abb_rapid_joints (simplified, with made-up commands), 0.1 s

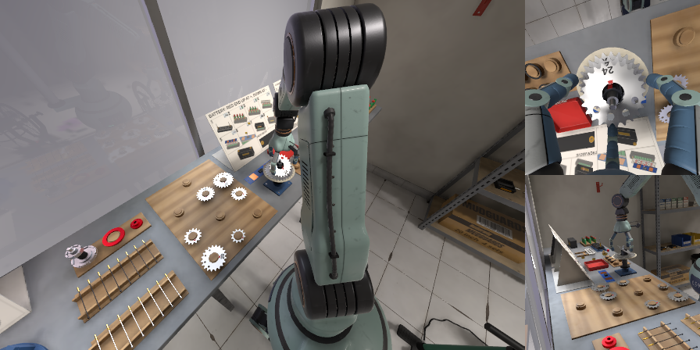R joints 45 18 109 7 48 -92, 312 -321 143, 0 0 -100, 74 67 0, 107, tips 0 -62 147, 53 31 147, -53 31 147. Torso joints 280. Base. Camera 22 149 673, 42 -52 -74, -77 -63 0
MoveAbsJ [45.4,17.9,108.8,7.4,48.2,-92.4], v10, fine, tool0;
g_MoveTo 107.4;
Set_thumb [0.0,-62.0,146.5];
Set_index [53.5,30.8,147.0];
Set_middle [-53.2,30.8,146.8];
Set_torso [280.0];
Set_base [0.0,0.0,0.0];

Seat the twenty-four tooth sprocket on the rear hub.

MoveAbsJ [45.5,17.5,108.6,7.4,48.9,-92.3], v20, fine, tool0;
g_MoveTo 107.5;
Set_thumb [0.0,-61.7,146.9];
Set_index [53.7,31.2,147.0];
Set_middle [-53.4,31.1,146.7];
